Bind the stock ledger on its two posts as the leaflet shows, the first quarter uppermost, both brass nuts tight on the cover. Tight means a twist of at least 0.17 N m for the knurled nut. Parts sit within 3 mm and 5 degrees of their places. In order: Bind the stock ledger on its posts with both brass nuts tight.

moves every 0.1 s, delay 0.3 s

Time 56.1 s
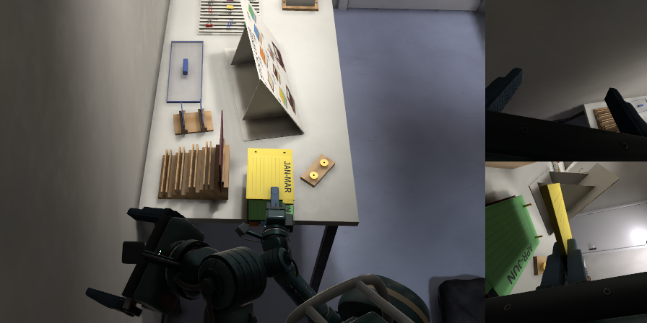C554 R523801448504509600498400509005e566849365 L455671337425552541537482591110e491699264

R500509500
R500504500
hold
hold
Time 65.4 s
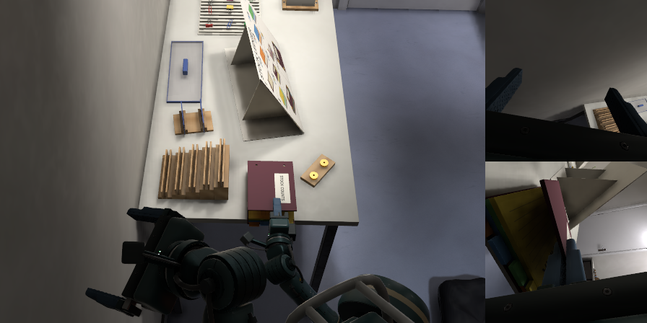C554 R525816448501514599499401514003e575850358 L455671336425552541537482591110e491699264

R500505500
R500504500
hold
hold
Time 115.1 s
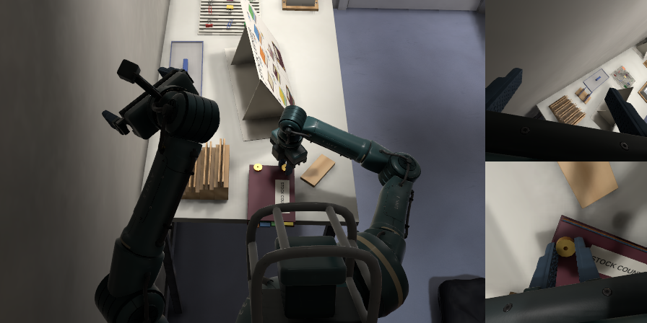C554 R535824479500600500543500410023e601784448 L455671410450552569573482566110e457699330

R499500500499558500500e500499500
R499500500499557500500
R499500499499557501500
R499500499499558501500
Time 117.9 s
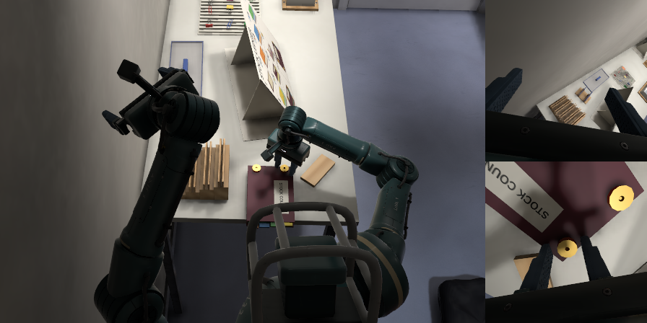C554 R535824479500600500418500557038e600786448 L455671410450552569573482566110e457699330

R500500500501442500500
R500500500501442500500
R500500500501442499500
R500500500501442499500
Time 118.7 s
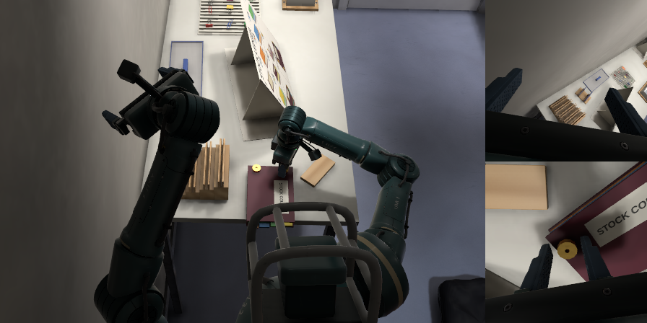C554 R535824479500600500456500410038e600785448 L455671410450552569573482566110e457699330

R500500500501442500500
R500500500500442500500
R500500500500442499500
R499500500501442499500e500494501
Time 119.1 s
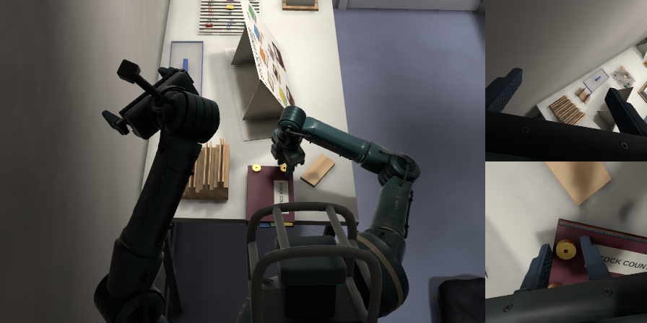C554 R535824479500600500550500413038e601784448 L455671410450552569573482566110e457699330

R500500500501442500500
R500500500500442500500
R500500500500442499500
R500500500501444499500
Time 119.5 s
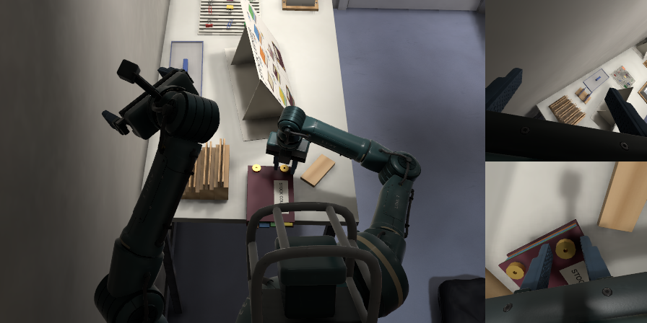C554 R534824479500600500596500471038e601783448 L455671410450552569573482566110e457699330

R500500500501449500500
R500500500500461500479
R500500500500493500500
R500500500500525500500
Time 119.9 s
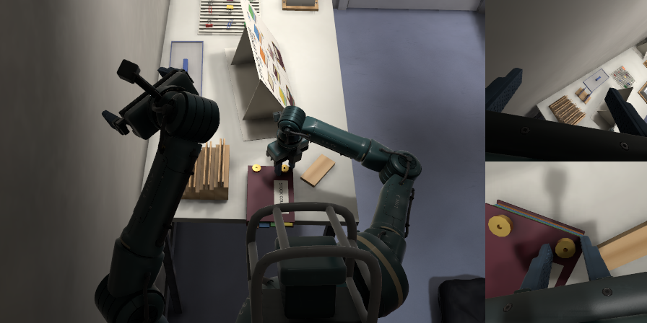C554 R534824479500600500579500561038e601782448 L455671410450552569573482566110e457699330

R500500500500545500500
R501500500499554500500
R501500500499558501500
R500500500499558501500
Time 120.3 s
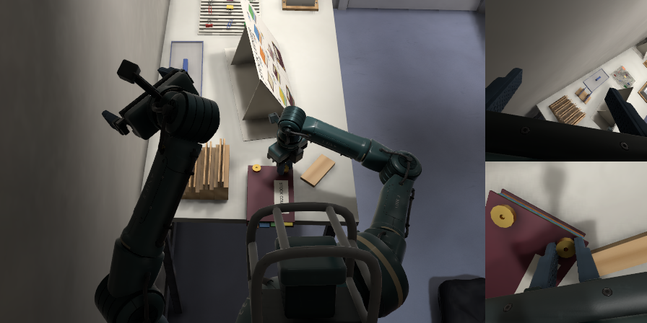C554 R534824479500600500576500565023e601782448 L455671410450552569573482566110e457699330

R500500500499558501500
R500500500499558501500
R500500500499558501500
R500500500499559500500
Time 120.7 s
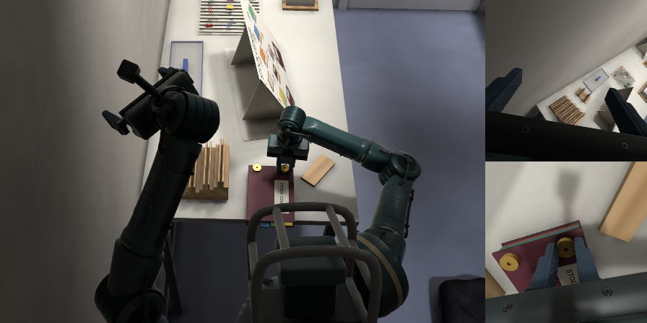C554 R535824479500600500597500478022e601783448 L455671410450552569573482566110e457699330

R500500500499559500500e501497500
R500500500499558500500
R501500500499558500500
R501500500499558501500
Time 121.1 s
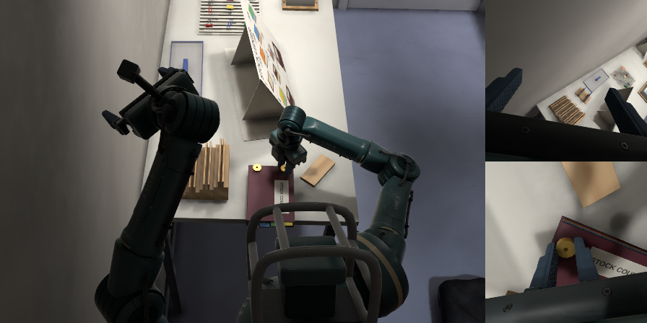C554 R534824479500600500546500411022e600784448 L455671410450552569573482566110e457699330

R500500500499558501500
R500500499499558500500
R500500499499558500500
R500500499499558501500
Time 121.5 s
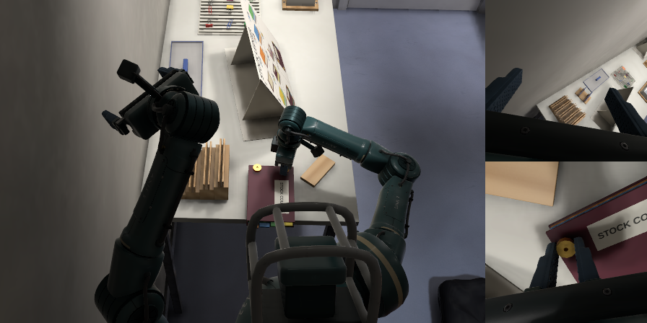C554 R535824479500600500462500407022e601784448 L455671410450552569573482566110e457699330

R500500499499559501500
R500500499499559501500
R499500499499558501500
R499500499499558501500
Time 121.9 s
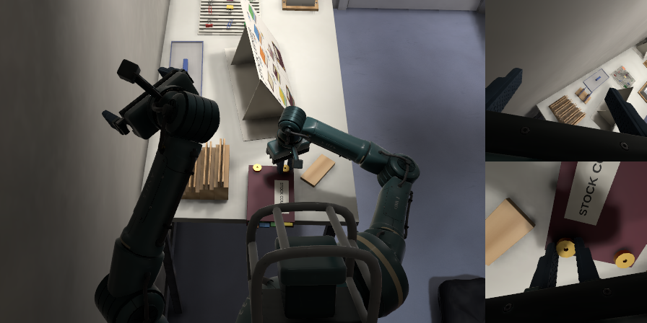C554 R535824479500600501405500469022e600785448 L455671410450552569573482566110e457699330

R499500500499558501500
R499500500499558501500
R499500500499558501500
R499501500499557501500
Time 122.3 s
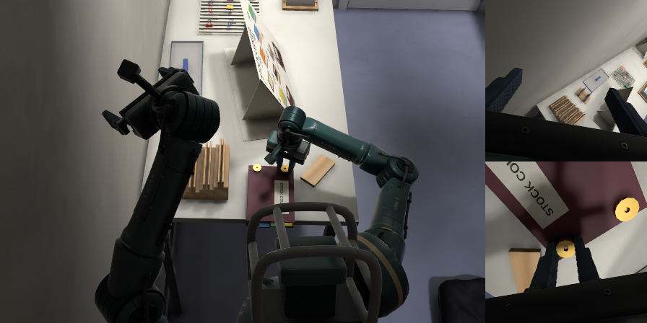C554 R535824479501600501415500552022e600786448 L455671410450552569573482566110e457699330

R499501500499551501500
R499500500500542501500e501499500
R499500500500525501500
hold
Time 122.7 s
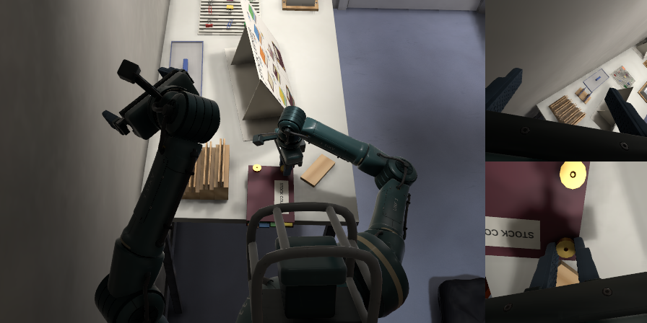C554 R535824479501600500482500598022e599788448 L455671410450552569573482566110e457699330

hold
hold
R500500500500483500516
R500500500500465500500
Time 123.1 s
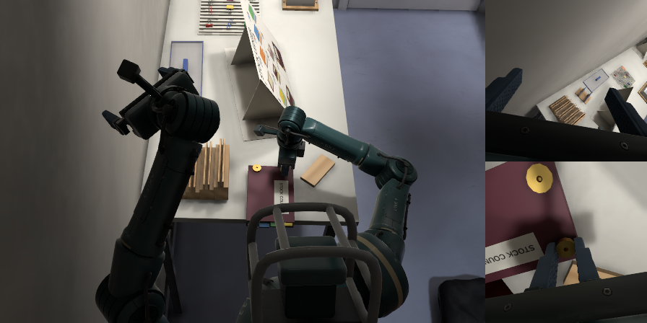C554 R535824479500600500513500599022e600787448 L455671410450552569573482566110e457700330

R500500501501453500500
R500500501501446500500
R501500500501443500500
R501500500501442500500
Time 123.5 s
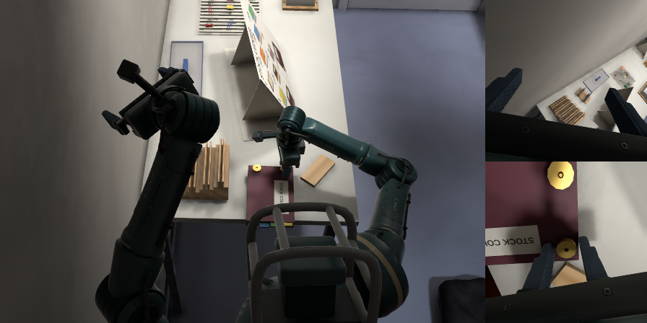C554 R534824479500600500479500598038e600787448 L455671410450552569573482566110e457700330

R500500500501442499500
R500500500501442499500
R500500500500442500500
R500500500500442500500
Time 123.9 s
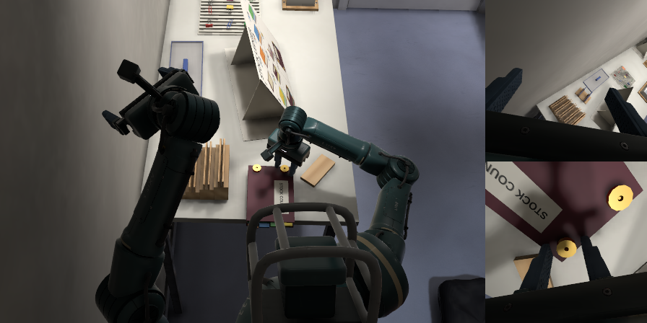C554 R535824479500600500413499549038e600786448 L455671410450552569573482566110e457700330

R500500500501441500500
R500500500501441500500
R500500500501442499500
R500500500501442499500
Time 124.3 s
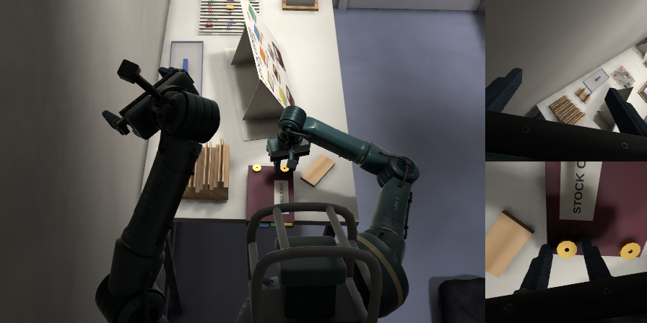C554 R535824479500600500406500466038e600786448 L455671410450552569573482566110e457700330

R500500500501442500500
R500500500501442500500
R500500500501442499500
R500500500501442499500
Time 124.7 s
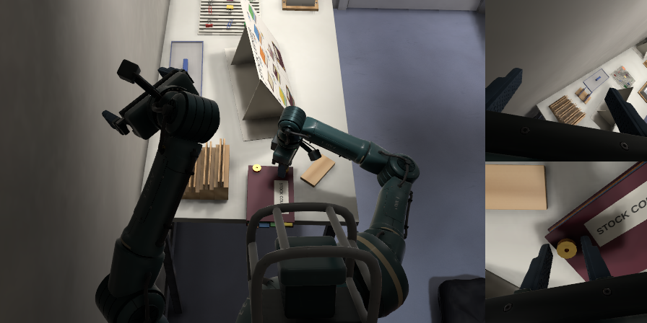C554 R535824479500600500456500410038e600785448 L455671410450552569573482566110e457700330

R500500500500442500500
R500500500500442500500e502494500
R500500500501442500500
R501500500501442499500
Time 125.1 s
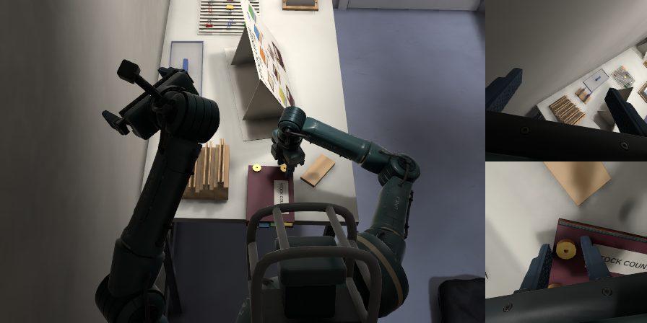C554 R535824479500600501549500413038e601784448 L455671410450552569573482566110e457700330

R501500500501442499500
R500500500500442499500
R500500500500441499500
R500500500501443500500
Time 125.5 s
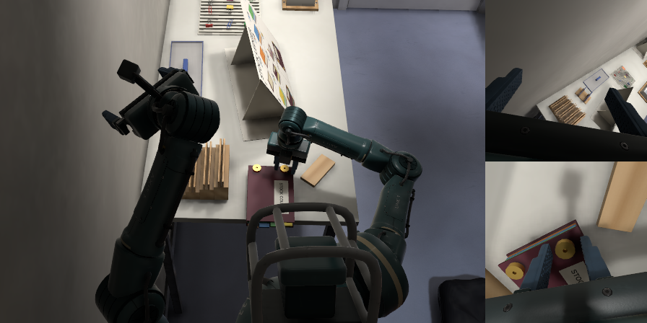C554 R535824479500600500596500470038e601782448 L455671410450552569573482566110e457699330

R500500500501449500500
R500500500500461500479
R500500500500492500500
R500500500500525500500
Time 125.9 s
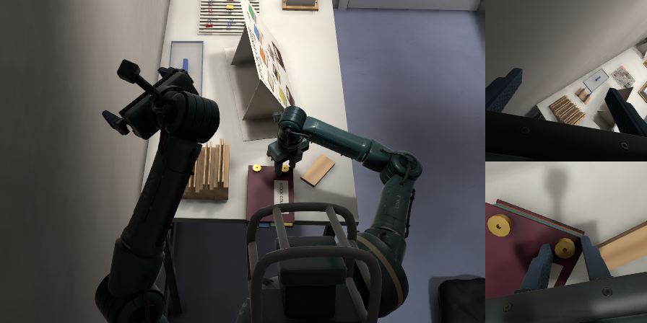C554 R535824479500600500579500561038e601782448 L455671410450552569573482566110e457699330

R500500500500546500500
R500500500499554500500
R501500501499557501500
R501500501499558501500
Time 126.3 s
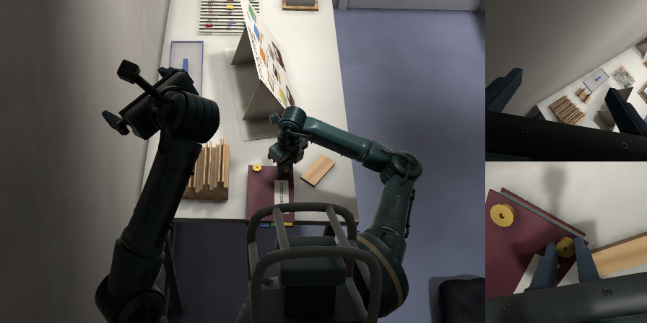C554 R535824479500600500581500558023e601782448 L455671410450552569573482566110e457699330

R500500500499559501500
R500500500499558501500
R500500500499558500500e500499500
R500500500499559500500
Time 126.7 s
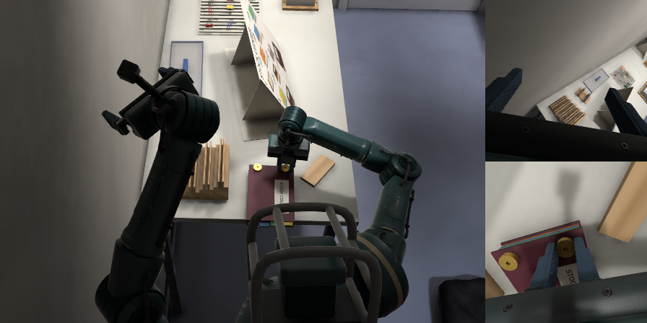C554 R535824479500600500597500478022e601783448 L455671410450552569573482566110e457699330

R500500500499558500500
R500500499499558501500
R500500499499558501500
R500500499499558500500
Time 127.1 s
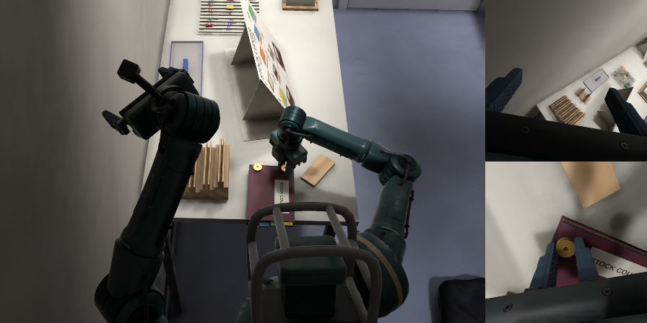C554 R535824479500600500546500411022e601783448 L455671410450552569573482566110e457699330

R500500499499558500500
R500500499499558501500
R500500499499558501500
R500500499499558501500
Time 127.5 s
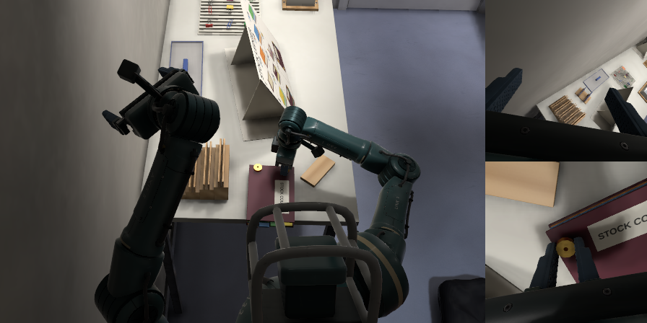C554 R535824479500600500473500404022e601784448 L455671410450552569573482566110e457699330

R499500499499558501500e501498500
R499500499499558501500
R499500499499559501500
R499500500499558502500
